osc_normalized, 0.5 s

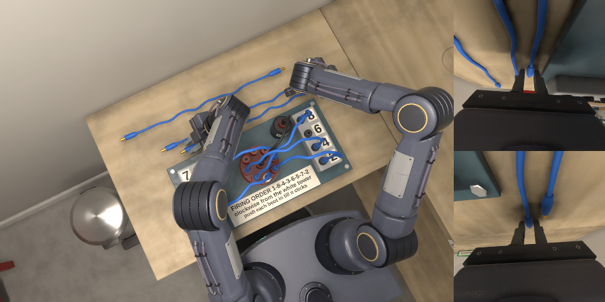R 516 -353 20, 0 -61 -79, 100 0 0, 19. L 517 128 20, 0 62 -79, -100 0 0, 19. Base. Camera 296 116 1138, 14 -7 -99, -44 -90 0

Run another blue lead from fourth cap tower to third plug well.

[0.000, 0.001, -0.028, 0.000, 0.000, 0.000, 1.00, -0.005, -0.002, -0.026, 0.000, 0.000, 0.000, 0.99, 0.000, 0.000, 0.000]
